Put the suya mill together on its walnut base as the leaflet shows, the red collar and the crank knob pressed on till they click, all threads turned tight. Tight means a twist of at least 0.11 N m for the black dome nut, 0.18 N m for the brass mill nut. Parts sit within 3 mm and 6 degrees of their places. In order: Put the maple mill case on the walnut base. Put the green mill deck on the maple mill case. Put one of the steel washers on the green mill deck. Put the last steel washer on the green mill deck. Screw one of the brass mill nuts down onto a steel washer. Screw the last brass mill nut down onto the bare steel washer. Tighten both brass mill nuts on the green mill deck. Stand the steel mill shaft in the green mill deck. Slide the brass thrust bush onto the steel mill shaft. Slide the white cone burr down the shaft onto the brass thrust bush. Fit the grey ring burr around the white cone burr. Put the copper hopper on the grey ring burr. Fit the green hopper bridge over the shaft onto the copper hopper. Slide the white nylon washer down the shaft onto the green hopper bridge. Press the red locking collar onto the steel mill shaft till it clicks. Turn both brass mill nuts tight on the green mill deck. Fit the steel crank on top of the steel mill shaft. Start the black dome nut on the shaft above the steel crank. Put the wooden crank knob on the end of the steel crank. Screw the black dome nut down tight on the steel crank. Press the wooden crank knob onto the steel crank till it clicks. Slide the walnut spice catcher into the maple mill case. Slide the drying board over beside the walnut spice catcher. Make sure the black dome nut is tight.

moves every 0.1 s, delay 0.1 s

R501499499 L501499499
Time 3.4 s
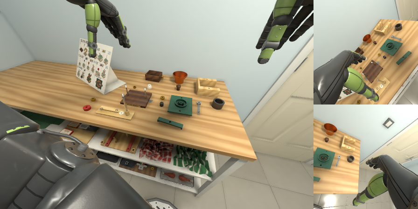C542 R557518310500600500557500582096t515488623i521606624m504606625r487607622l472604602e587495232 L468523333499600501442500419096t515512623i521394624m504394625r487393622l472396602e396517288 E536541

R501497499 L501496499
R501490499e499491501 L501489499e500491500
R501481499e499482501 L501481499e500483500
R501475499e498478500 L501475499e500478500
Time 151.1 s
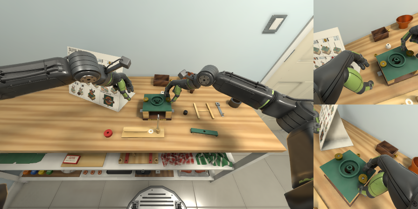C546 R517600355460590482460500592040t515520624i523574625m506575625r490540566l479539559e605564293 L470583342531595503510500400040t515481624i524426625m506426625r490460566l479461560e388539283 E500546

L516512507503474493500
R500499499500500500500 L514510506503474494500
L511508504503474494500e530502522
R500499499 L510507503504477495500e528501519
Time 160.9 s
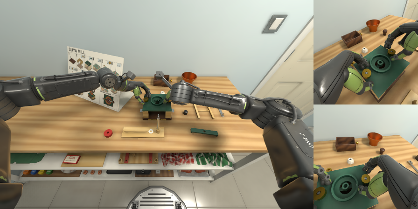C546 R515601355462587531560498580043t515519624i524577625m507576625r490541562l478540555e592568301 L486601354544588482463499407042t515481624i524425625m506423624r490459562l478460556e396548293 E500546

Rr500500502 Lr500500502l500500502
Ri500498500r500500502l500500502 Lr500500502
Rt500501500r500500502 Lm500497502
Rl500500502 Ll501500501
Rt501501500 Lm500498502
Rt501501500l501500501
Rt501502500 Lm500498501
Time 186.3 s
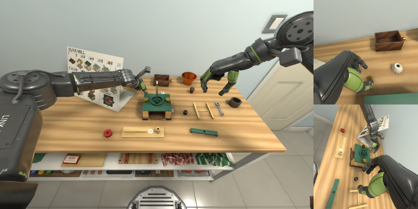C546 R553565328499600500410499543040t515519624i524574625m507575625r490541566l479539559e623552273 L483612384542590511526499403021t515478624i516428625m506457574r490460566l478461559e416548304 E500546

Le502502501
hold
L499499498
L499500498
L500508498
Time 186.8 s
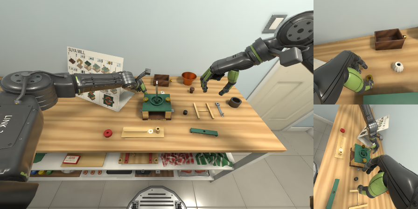C546 R553565328499600500410499543040t515519624i524574625m507575625r490541566l479539559e623552273 L483614384542590511526500403021t515478624i516428625m506457574r490460566l478461559e416548304 E500546

L500517498t500497500i500503500
L500518499t500496499i500504499m500500499l501500500
L499513499t500498500i500502500m500499500
L499507499t500498500i500503500
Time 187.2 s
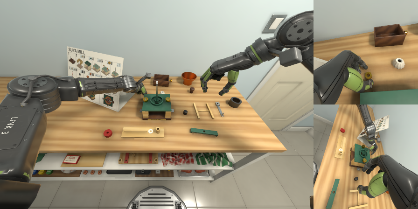C546 R553565328499600500410499543040t515519624i524574625m507575625r490541566l479539559e623552273 L483620384542590511526500403018t515476624i516430625m506457574r490460566l478461559e417552305 E500546

Lt499500501i499500501m500500501
Lt500497500i500503499m500500499
Lt500495499i500505499m500500497r500500497l500500498
L499500499t500495499i500506499m500500497
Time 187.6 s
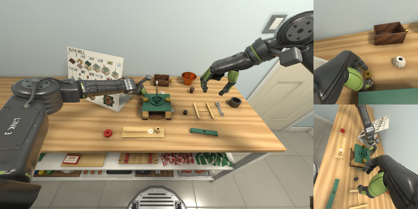C546 R553565328499600500410499543040t515519624i524574625m507575625r490541566l479539559e623552273 L483622384542590511526500403016t515475624i515432625m506456574r490460566l479461559e417553305 E500546

Lt500495499m500500497r500500497l500500497
Li500503499m500500497r500500497
Lt499498500i500501500m500500497l500500498
Li500501500r500499498l500499498
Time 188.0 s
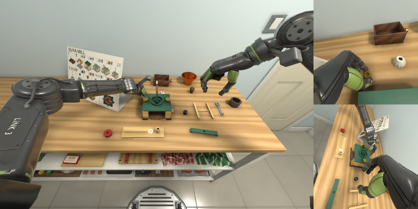C546 R553565328499600500410499543040t515519624i524574625m507575625r490541566l479539559e623552273 L483622384542590511526500403010t516471624i515437625m506456570r490460562l479461556e417554305 E500546

Li500502500
Lt499498500
hold
L499498499t499497499i500503499
L499485499
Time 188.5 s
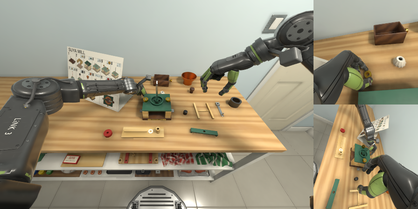C546 R553565328499600500410499543040t515519624i524574625m507575625r490541566l479539559e623552273 L483622384542590511526500403009t516471624i515437625m506456568r490459560l478460554e417554305 E500546

L499469499
L500456498500503500500t501497500e496476497
L502450496500507500500e495472495
L504450491500510500500e494474494
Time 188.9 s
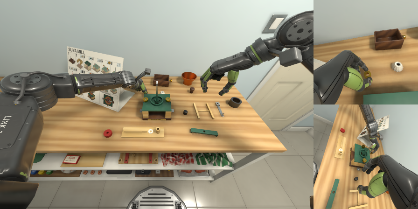C546 R553565328499600500410499543040t515519624i524574625m507575625r490541566l479539559e623552273 L483611384542590510524500403009t515471624i515437625m506456568r490459560l478460554e415547304 E500546

L507453485500512500500
L509454482500512500500
L510453480499511500500
L511452479499511499500
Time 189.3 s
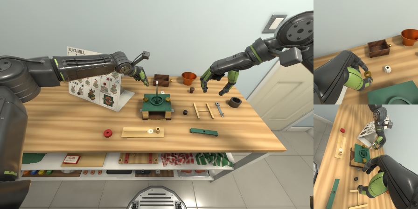C546 R553565328499600500410499543040t515519624i524574625m507575625r490541566l479539559e623552273 L486590378542591504508500400009t516470624i515437625m506456568r490459560l478460554e411537300 E500546

L512453477500513499500e497483493
L514457474500512500500e499482493
L517462469500510500500e500484494
L517469468500508500500e500487495
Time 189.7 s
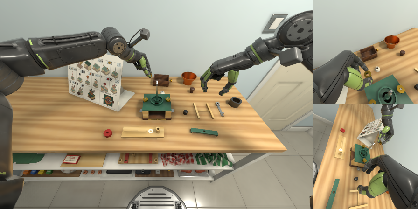C546 R553565328499600500410499543040t515519624i524574625m507575625r490541566l479539559e623552273 L492570368543590496491500400009t516470624i515437625m506456568r490459560l478460554e410529297 E500546

L516477469499508500500e500490496
L512493476499508499500e499498499
L507508486500507499500
L502516494500504500500
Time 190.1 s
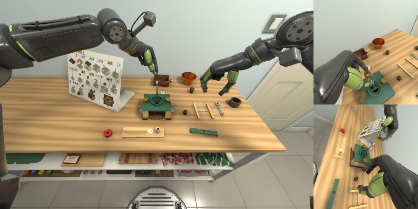C546 R553565328499600500410499543040t515519624i524574625m507575625r490541566l479539559e623552273 L499561356542590490478500402009t516470624i515437625m506456568r490459560l478460554e409525295 E500546

L500516498
L499510499
L499503499
hold
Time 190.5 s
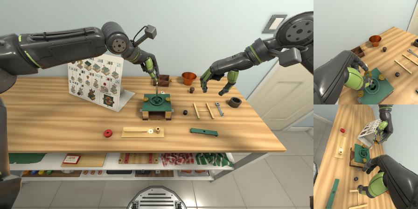C546 R553565328499600500410499543040t515519624i524574625m507575625r490541566l479539559e623552273 L500567354541590489475499403009t516470624i515437625m506456568r490459560l478460554e408528296 E500546

hold
hold
Lt499496499
L499500498501500501500
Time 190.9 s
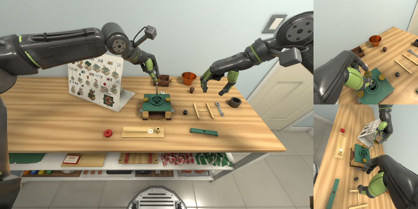C546 R553565328499600500410499543040t515519624i524574625m507575625r490541566l479539559e623552273 L500568354541590489475500403009t516470624i515437625m506456568r490459560l478460554e408528296 E500546

L499502498502500502500
L499503499
L499504499
L499505498
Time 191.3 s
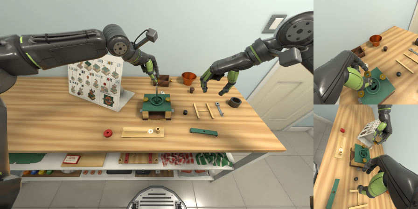C546 R553565328499600500410499543040t515519624i524574625m507575625r490541566l479539559e623552273 L500569354540591490475501403008t515470624i515437625m506456568r490459560l478460554e408528296 E500546

L498505499
L498505499
L499505499
L499504499
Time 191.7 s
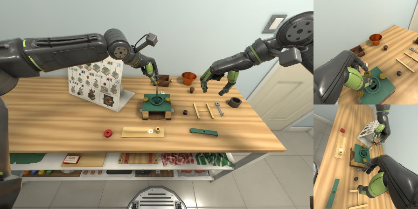C546 R553565328499600500410499543040t515519624i524574625m507575625r490541566l479539559e623552273 L500572354540591490475501403008t515470624i515437625m506456568r490459560l478460554e408529296 E500546

L499504498
L499504498
L499505499
L499505500
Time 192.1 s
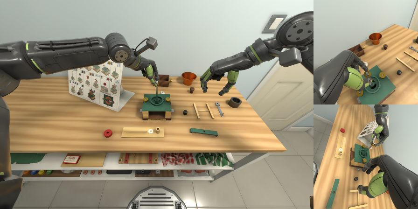C546 R553565328499600500410499543040t515519624i524574625m507575625r490541566l479539559e623552273 L500574354540591490475501403008t515470624i515437625m506456568r490459560l478460554e408530296 E500546

L499504499t501497499
L499504499
L499505499
hold
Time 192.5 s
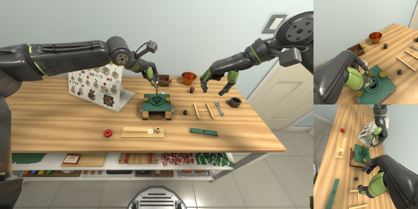C546 R553565328499600500410499543040t515519624i524574625m507575625r490541566l479539559e623552273 L500577354540591490475500403008t515470624i515437625m506456568r490459560l478460554e408531297 E500546

hold
L499500498e501498500
L499507498e501502501
L499516499e500506502
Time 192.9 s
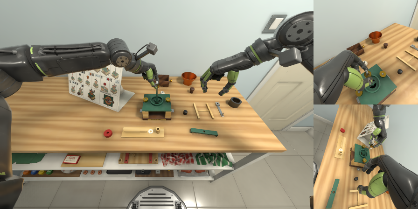C546 R553565328499600500410499543040t515519624i524574625m507575625r490541566l479539559e623552273 L500578354540591490475501403008t515470624i515437625m506456568r490459560l478460554e408531297 E500546

L499522499e500509503
L500522499e500510503
L499524498e500511503
L499523498e500511503
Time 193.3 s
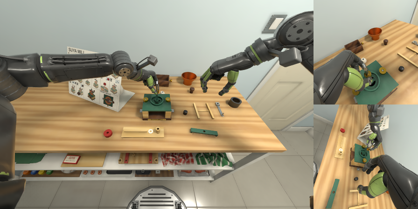C546 R553565328499600500410499543040t515519624i524574625m507575625r490541566l479539559e623552273 L500588354540591490475500403008t515470624i515437625m506456568r490459560l478460554e408535298 E500546

L499522499e500511503
L499520499e501511503
L499516499e502509503
L499511499
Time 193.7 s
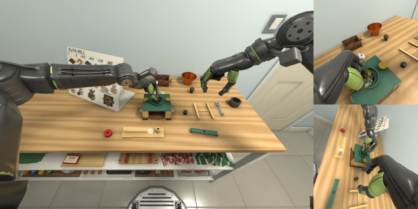C546 R553565328499600500410499543040t515519624i524574625m507575625r490541566l479539559e623552273 L500597354540591490475500403008t515470624i515437625m506456568r490459560l478460554e408539299 E500546

L499505499
hold
hold
Li500502500
Lt500499500i500501500
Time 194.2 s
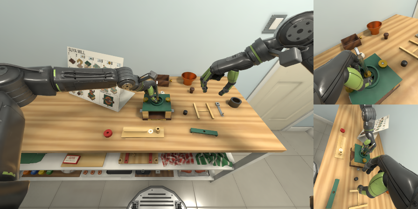C546 R553565328499600500410499543040t515519624i524574625m507575625r490541566l479539559e623552273 L500600354540591490475500403008t515470624i515437625m506456568r490459560l478460554e408541300 E500546

Lt500501500i500499500
Lt500504500i500497500
Li500497500
Lt500503500m500500501r500500501l500500501
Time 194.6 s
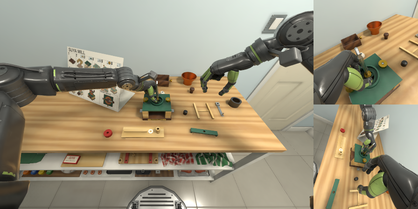C546 R553565328499600500410499543040t515519624i524574625m507575625r490541566l479539559e623552273 L500600354540591490475500403011t515471624i515435625m506456568r490459560l478460554e408541300 E500546

Lt500502500i500498500m500500502r500500502l500500502
Li500498500m500501504
Li500498500r500500502l500500502
Lt500501500m500500502r500500502
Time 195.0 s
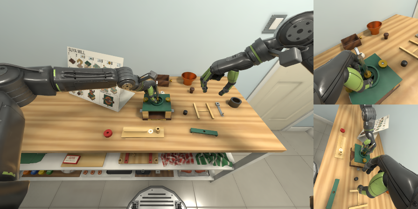C546 R553565328499600500410499543040t515519624i524574625m507575625r490541566l479539559e623552273 L500600354540591490475500403015t515475624i515432625m506457571r490459562l478460556e408541300 E500546

Lm500500502r500500502l500500502
Lr500500502
Lm500499502r500500502
L498497499l501501501
L491487501r500501501
L485477505t500508500i500493500
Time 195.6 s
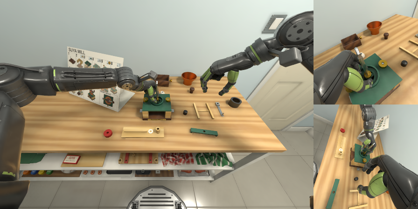C546 R553565328499600500410499543040t515519624i524574625m507575625r490541566l479539559e623552273 L500599354540591490475500403016t515475624i515431625m506457574r490459565l478460559e408541300 E500546

L485480517500498500500t500510500i500491500
L490490530500495499500
L505501539499493499500e525504514
L519507544500492500500e540506520
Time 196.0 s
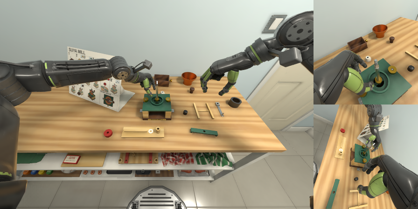C546 R553565328499600500410499543040t515519624i524574625m507575625r490541566l479539559e623552273 L495592362541591492478501402029t515484624i515423625m506456574r490460566l479461559e407539299 E500546

L526509545500491500500e548510521
L526510543500491499500e550513518
L523511538501491499500e548516514
L518513532501491500500
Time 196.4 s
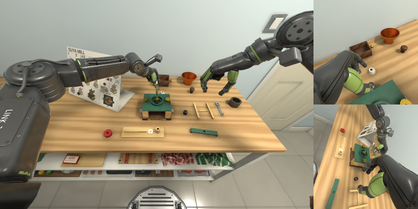C546 R553565328499600500410499543040t515519624i524574625m507575625r490541566l479539559e623552273 L504596382542591495491499400031t515485624i515422625m506456574r490460566l479461559e426543307 E500546

L510520518501494500500
L503527505501496499500
L499525499
L499519498
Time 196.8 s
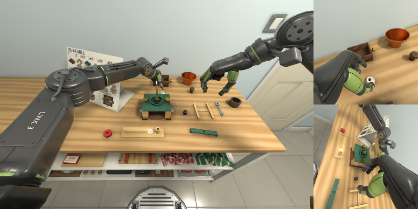C546 R553565328499600500410499543040t515519624i524574625m507575625r490541566l479539559e623552273 L509605392543590499500499400031t515485624i515422625m506456574r490460566l479461559e438551310 E500546

L499509498
hold
L499499499
L499499499
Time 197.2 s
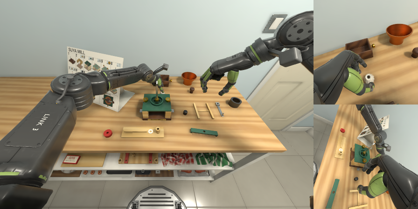C546 R553565328499600500410499543040t515519624i524574625m507575625r490541566l479539559e623552273 L509611391543590500500500400031t515485624i515422625m506456574r490460566l479461559e438554310 E500546

L499501499
L498510500
L498519500t500495500i500505500
L498520500e506512500
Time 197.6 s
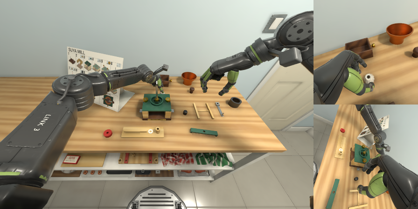C546 R553565328499600500410499543040t515519624i524574625m507575625r490541566l479539559e623552273 L509613392543590500500500400031t515485624i515422625m506456574r490460566l479461559e439555310 E500546

L499516499e506508500
L500508499t500496500i500503500
Lt500499500i500501500
L499498498t500495499i500506499m500500498r500499498l500500499
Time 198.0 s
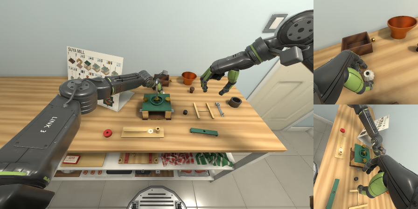C546 R553565328499600500410499543040t515519624i524574625m507575625r490541566l479539559e623552273 L509620392543590500500500400023t515480624i515427625m506456574r490460566l479461559e441558310 E500546

Lt500497500i500504500m499500500r499500500l500500501
Lt500497501m500500501r500500501l500500501
Lt500498501i500502501m500500501r500500501
Lt500497500i500503500
